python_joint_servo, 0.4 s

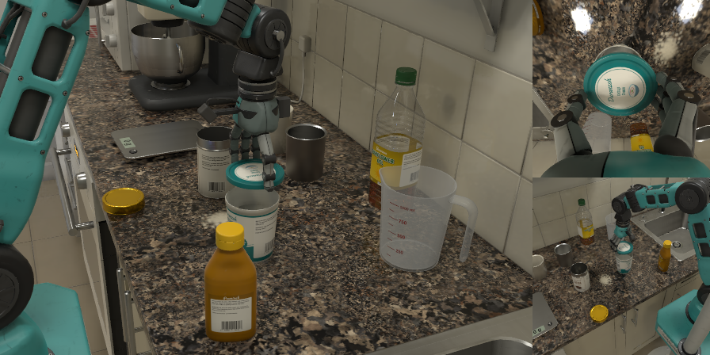R joints -20 22 99 0 59 -69, 448 160 160, 0 0 -100, 0 100 0, 91, tips 0 -54 122, 19 49 123, 0 52 124, -19 47 123. Camera 109 -703 611, 34 82 -45, 93 -37 2
arm.servo_j([-0.356, 0.384, 1.734, -0.004, 1.026, -1.211])
arm.gripper.move(0.091)
arm.move_thumb(0.000, -0.054, 0.122)
arm.move_index(0.019, 0.049, 0.123)
arm.move_middle(0.000, 0.052, 0.124)
arm.move_ring(-0.019, 0.047, 0.123)

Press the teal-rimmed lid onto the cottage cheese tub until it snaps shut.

arm.servo_j([-0.356, 0.385, 1.731, 0.000, 1.026, -1.214])
arm.gripper.move(0.077)
arm.move_thumb(0.000, -0.016, 0.120)
arm.move_index(0.019, 0.024, 0.123)
arm.move_middle(0.000, 0.034, 0.126)
arm.move_ring(-0.019, 0.025, 0.123)
